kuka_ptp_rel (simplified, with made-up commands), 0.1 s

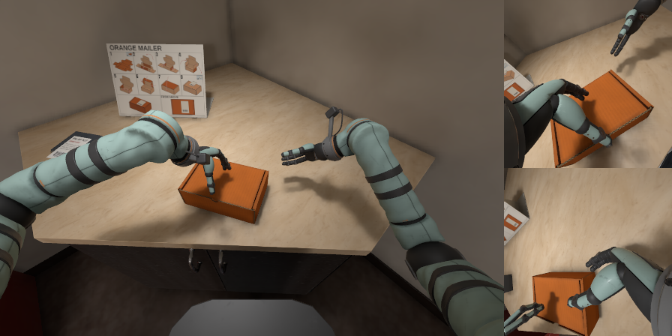R joints 35 30 -12 102 99 -100 137, 500 -95 136, -6 97 -22, 52 -16 -84, 63, tips 12 1 105, 17 77 105, 3 77 105. L joints 56 53 -45 123 89 -91 90, 423 83 137, -22 -26 -94, -95 29 14, 81, tips 12 8 104, 18 -86 105, 3 -86 105. Torso joints 314. Base. Head 0 45. Camera 105 0 532, 67 0 -75, 0 -100 0

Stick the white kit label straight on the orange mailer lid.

R: PTP_REL {A1 0.01, A2 -0.01, A3 -0.06, A4 0.12, A5 -0.07, A6 -0.01, A7 0.13}
L: PTP_REL {A1 -1.34, A2 3.63, A3 1.82, A4 1.59, A5 -0.03, A6 0.85, A7 -1.99}
L: GRIP(77.1)
L: SET_thumb({thumb_x 0.1, thumb_y -4.0, thumb_z 0.0})
L: SET_index({index_x -0.1, index_y 2.8, index_z -0.1})
L: SET_middle({middle_x -0.1, middle_y 3.1, middle_z 0.0})
